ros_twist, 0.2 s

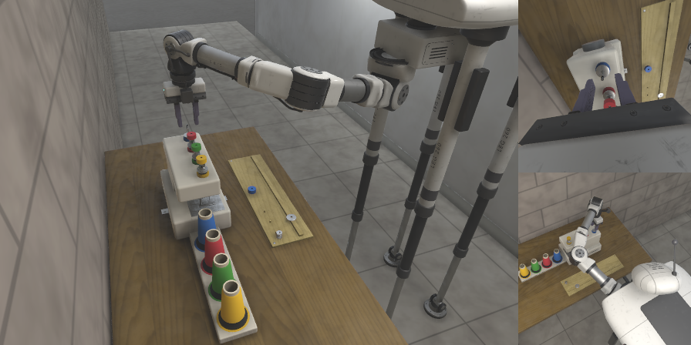R 810 -143 245, 1 0 -100, -100 0 -1, 37. Base. Camera 949 869 775, -27 -77 -58, -94 33 0

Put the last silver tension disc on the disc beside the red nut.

twist: {linear: {x: -0.079, y: 0.086, z: 0.053}, angular: {x: 0.00, y: 0.00, z: 0.00}}
gripper: {position: 0.037}
cmd_vel: {linear: {x: 0.000, y: 0.000}, angular: {z: 0.00}}
